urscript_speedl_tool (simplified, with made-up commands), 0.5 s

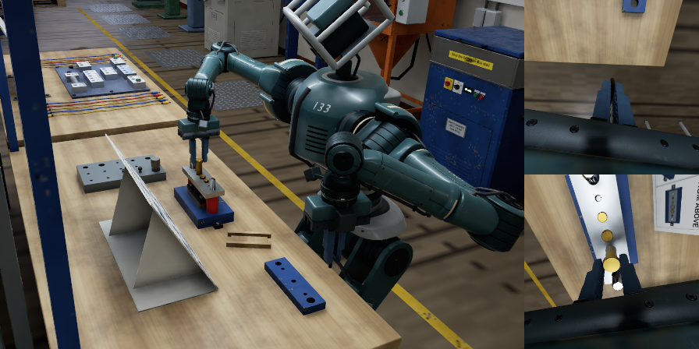R -160 653 1453, -1 100 0, -89 -1 -46, 23. L 153 570 847, 0 100 1, 96 0 28, 5. Base. Camera 809, 2 43 90, 100 -4 0

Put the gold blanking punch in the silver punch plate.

right: speedl(in_tool([0.000, 0.000, 0.038, 0.00, 0.00, 0.00]), a=5)
right: rq_move(255)
left: speedl(in_tool([0.000, 0.000, 0.000, 0.00, 0.00, 0.00]), a=5)
left: rq_move(255)
set_base([0.000, 0.000, 0.000])
